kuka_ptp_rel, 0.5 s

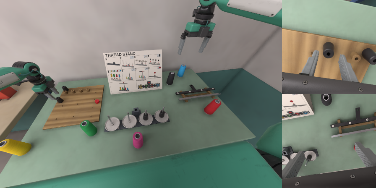R joints 131 51 -115 91 115 -98 36, 585 -351 1102, 0 0 -100, 0 -100 0, 110. L joints 96 61 -105 79 -85 80 -72, 641 496 837, 1 0 -100, 100 1 1, 44. Torso joints 527. Base. Camera 133 -12 1317, 66 -11 -74, -16 -99 0

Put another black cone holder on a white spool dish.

R: PTP_REL {A1 -0.04, A2 -0.05, A3 -0.01, A4 -0.08, A5 0.00, A6 0.01, A7 -0.03}
L: PTP_REL {A1 -2.21, A2 -0.34, A3 -0.20, A4 -0.51, A5 -0.53, A6 -2.25, A7 -0.07}
